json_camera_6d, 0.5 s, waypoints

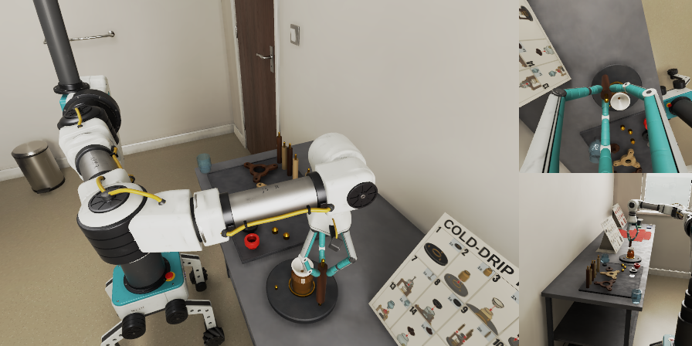R 144 217 690, 5 82 57, -84 -27 47, 16, tips 0 -13 199, 13 8 199, -13 8 199. Base. Camera 1497, -5 -82 -57
{"arm": {"position": [0.144, 0.217, 0.690], "rotation": [-0.541, 0.499, -0.677, -0.839, -0.274, 0.470], "gripper": 0.016, "thumb": [0.000, -0.013, 0.199], "index": [0.013, 0.008, 0.199], "middle": [-0.013, 0.008, 0.199]}, "base": [0.000, 0.000, 0.000]}

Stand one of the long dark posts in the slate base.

{"arm": {"position": [0.146, 0.221, 0.693], "rotation": [-0.541, 0.503, -0.674, -0.840, -0.292, 0.457], "gripper": 0.001, "thumb": [0.000, 0.003, 0.193], "index": [-0.010, -0.005, 0.189], "middle": [0.012, -0.003, 0.188]}, "base": [0.000, 0.000, 0.000]}
